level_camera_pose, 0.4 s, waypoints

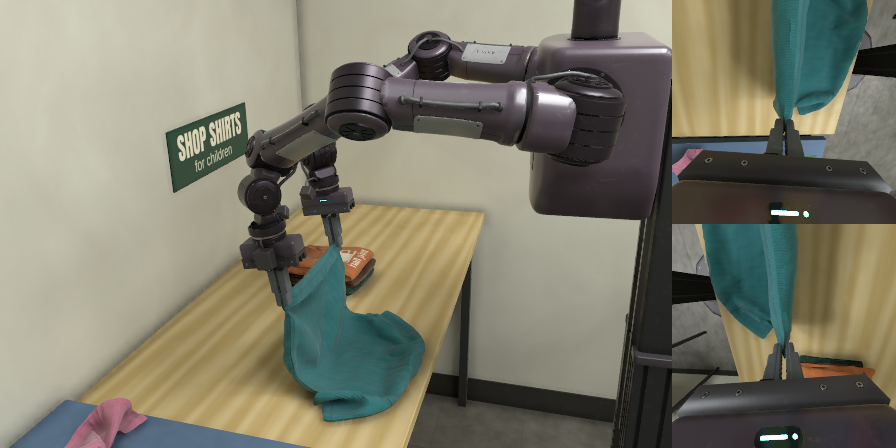R -22 549 1375, 15 99 -5, -94 15 31, 5. L -119 549 1091, 15 99 -5, 94 -16 -32, 3. Base. Camera 1539, -1 35 94, 100 4 0
R495637594515599495406515531005 L470637523515599495594484468003 B500500500

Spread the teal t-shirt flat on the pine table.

R501637591515599495406516531007 L477637520515599495594484468000 B527502499
